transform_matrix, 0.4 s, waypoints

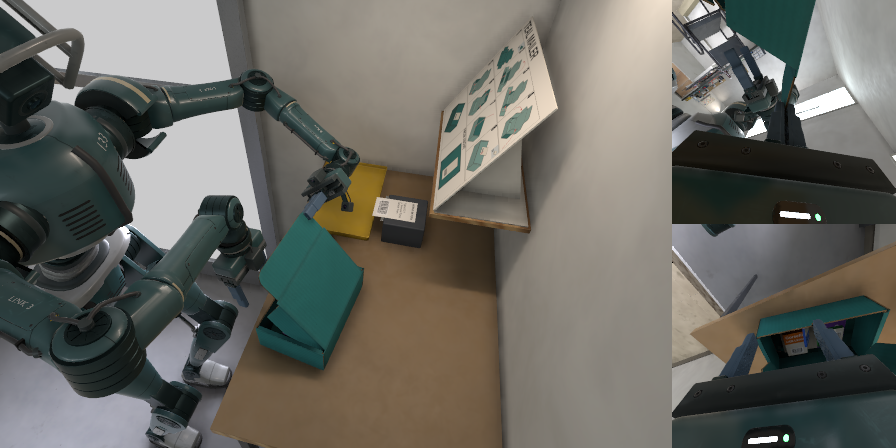R 400 -8 929, 15 -2 -99, 19 98 1, 78. L 486 135 1023, -20 -98 3, 72 -13 68, 2. Base. Camera 677 -464 1637, -15 68 -72, 98 21 0
right matrix: -0.971 0.190 0.147 0.400 0.189 0.982 -0.023 -0.008 -0.149 0.006 -0.989 0.929; gripper: 0.078
left matrix: 0.659 0.724 -0.204 0.486 -0.157 -0.134 -0.979 0.135 -0.736 0.677 0.026 1.023; gripper: 0.002
base: 0.000 0.000 0.000

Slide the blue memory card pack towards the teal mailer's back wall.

right matrix: -0.924 0.189 0.333 0.422 0.179 0.982 -0.061 0.013 -0.339 0.003 -0.941 0.921; gripper: 0.068
left matrix: 0.638 0.744 -0.202 0.492 -0.149 -0.139 -0.979 0.134 -0.756 0.654 0.022 1.026; gripper: 0.003
